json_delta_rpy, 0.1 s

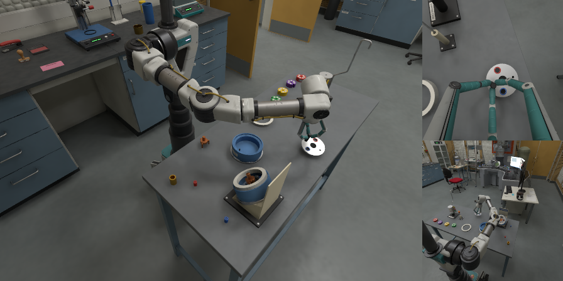R 703 119 73, 7 36 -93, 67 -71 -23, 10, tips 0 -10 198, 10 6 199, -11 6 199. Base. Camera 855 -701 767, -46 53 -71, 76 65 0

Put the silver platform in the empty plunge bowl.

{"arm": {"position": {"x": -5.1, "y": -5.1, "z": 5.5}, "rotation": {"roll": -0.8, "pitch": 1.0, "yaw": -3.4}, "grip": 0.00, "thumb": {"thumb_x": 0.0, "thumb_y": 1.4, "thumb_z": 0.3}, "index": {"index_x": -2.1, "index_y": -1.4, "index_z": -0.5}, "middle": {"middle_x": 1.7, "middle_y": -0.7, "middle_z": -0.9}}}
